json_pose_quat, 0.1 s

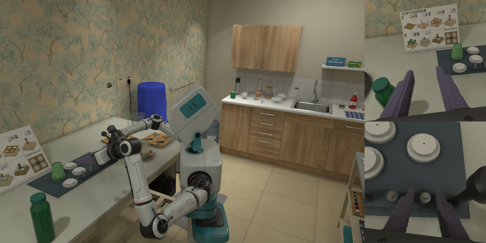R 634 -221 1106, 48 -31 -82, -55 -84 0, 40. L 539 292 1400, 83 -38 -41, -42 -91 0, 42. Base. Camera 141 1255 1920, 0 -94 -34, -100 0 2
{"right": {"position": [0.634, -0.221, 1.106], "rotation": [0.085, 0.914, -0.272, 0.289], "gripper": 0.040}, "left": {"position": [0.539, 0.292, 1.400], "rotation": [0.117, 0.820, -0.182, 0.530], "gripper": 0.042}, "base": [0.000, 0.000, 0.000]}

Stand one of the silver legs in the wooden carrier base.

{"right": {"position": [0.634, -0.221, 1.107], "rotation": [0.085, 0.914, -0.272, 0.288], "gripper": 0.006}}
